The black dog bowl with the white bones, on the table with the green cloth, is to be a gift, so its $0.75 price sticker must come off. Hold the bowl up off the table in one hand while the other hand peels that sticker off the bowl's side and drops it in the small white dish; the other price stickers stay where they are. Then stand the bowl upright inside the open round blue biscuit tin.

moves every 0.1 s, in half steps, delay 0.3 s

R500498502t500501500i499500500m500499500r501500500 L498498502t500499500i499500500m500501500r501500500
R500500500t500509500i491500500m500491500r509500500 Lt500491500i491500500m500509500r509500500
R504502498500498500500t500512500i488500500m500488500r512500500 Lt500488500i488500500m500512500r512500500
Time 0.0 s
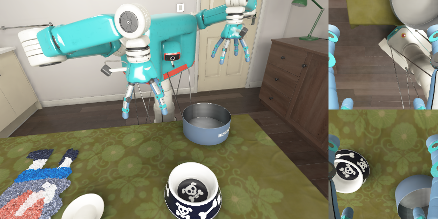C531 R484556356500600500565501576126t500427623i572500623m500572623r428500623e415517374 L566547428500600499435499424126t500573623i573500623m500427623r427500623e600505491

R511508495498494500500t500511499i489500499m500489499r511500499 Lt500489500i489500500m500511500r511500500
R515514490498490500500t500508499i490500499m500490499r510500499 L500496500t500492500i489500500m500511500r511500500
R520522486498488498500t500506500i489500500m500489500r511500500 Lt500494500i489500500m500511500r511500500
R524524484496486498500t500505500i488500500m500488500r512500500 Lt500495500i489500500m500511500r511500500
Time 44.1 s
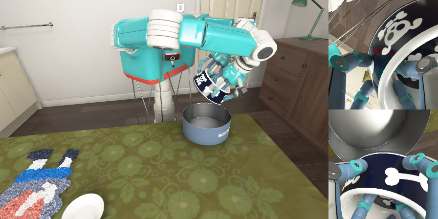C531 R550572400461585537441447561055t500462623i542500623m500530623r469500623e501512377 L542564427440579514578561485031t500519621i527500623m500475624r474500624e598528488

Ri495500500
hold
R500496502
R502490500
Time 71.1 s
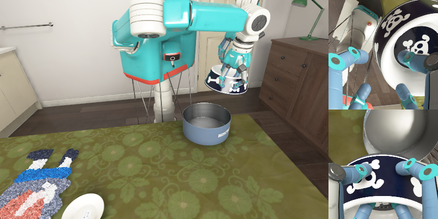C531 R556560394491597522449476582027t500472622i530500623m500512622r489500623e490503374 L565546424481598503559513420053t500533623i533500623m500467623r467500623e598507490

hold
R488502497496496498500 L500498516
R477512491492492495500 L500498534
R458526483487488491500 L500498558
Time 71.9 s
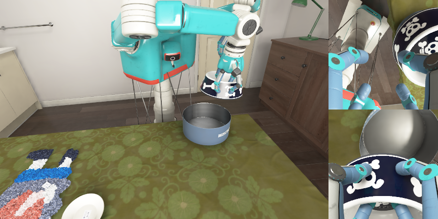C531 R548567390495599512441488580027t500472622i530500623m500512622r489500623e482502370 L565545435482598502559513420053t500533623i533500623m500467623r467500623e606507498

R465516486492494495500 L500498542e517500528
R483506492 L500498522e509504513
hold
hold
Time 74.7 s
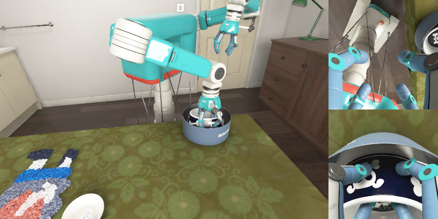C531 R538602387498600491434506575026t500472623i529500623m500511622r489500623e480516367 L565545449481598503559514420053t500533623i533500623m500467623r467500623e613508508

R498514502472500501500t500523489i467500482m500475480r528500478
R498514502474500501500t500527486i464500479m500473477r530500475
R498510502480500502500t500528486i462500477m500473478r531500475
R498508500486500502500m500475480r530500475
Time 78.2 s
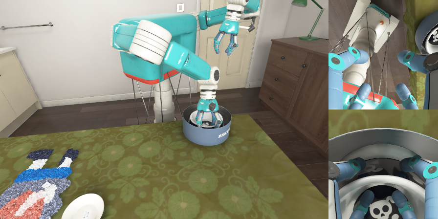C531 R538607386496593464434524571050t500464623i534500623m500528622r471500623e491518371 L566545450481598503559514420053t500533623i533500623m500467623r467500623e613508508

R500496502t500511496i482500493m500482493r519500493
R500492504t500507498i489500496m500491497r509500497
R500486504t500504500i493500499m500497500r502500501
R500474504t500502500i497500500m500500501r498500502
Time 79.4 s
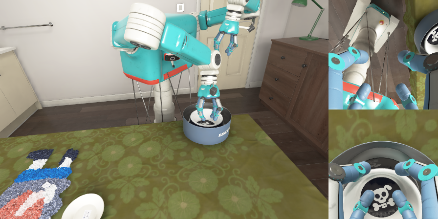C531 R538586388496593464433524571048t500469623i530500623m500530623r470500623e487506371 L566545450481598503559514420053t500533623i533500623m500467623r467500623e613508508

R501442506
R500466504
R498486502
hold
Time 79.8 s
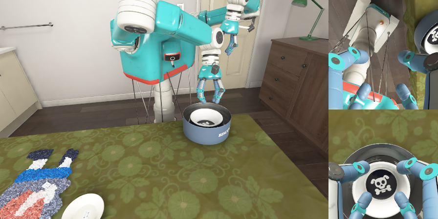C531 R539572389496593465433524571049t500469623i531500623m500531623r469500623e484497372 L565545450481598503559514420053t500533623i533500623m500467623r467500623e613508508

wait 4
R498500500
hold
hold
hold
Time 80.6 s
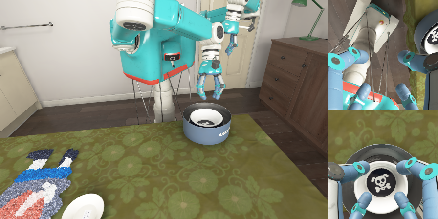C531 R538571389496593465433524571049t500469623i531500623m500531623r469500623e483497372 L565545450481598503559514420053t500533623i533500623m500467623r467500623e613508508

R500498502
hold
hold
hold
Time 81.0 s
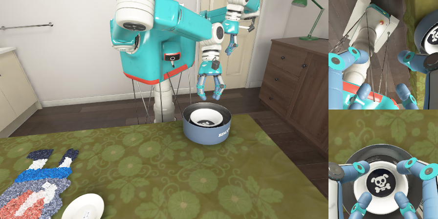C531 R538571389496593465433524571049t500469623i531500623m500531623r469500623e484497372 L565545450481598503559514420053t500533623i533500623m500467623r467500623e613508508

hold
hold
hold
hold
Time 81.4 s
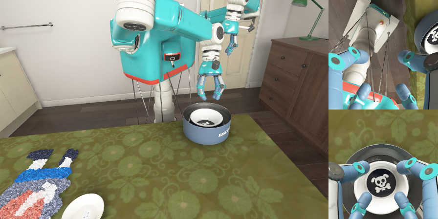C531 R539571389496593465433524571049t500469623i531500623m500531623r469500623e484497372 L565545450481598503559514420053t500533623i533500623m500467623r467500623e613508508

done
